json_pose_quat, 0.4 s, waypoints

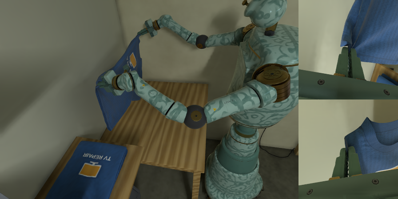R 754 -367 544, 92 17 -35, -35 -3 -93, 4. L 756 263 549, 90 -26 -34, -35 0 -94, 4. Base. Camera 285 889 1042, 27 -72 -64, -96 -25 -12
{"right": {"position": [0.754, -0.367, 0.544], "rotation": [0.442, -0.624, 0.536, -0.357], "gripper": 0.004}, "left": {"position": [0.756, 0.263, 0.549], "rotation": [0.323, -0.524, 0.628, -0.476], "gripper": 0.004}, "base": [0.000, 0.000, 0.000]}

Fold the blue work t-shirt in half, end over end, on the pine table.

{"right": {"position": [0.743, -0.367, 0.495], "rotation": [0.437, -0.627, 0.541, -0.350], "gripper": 0.005}, "left": {"position": [0.744, 0.264, 0.496], "rotation": [0.315, -0.530, 0.633, -0.469], "gripper": 0.005}}
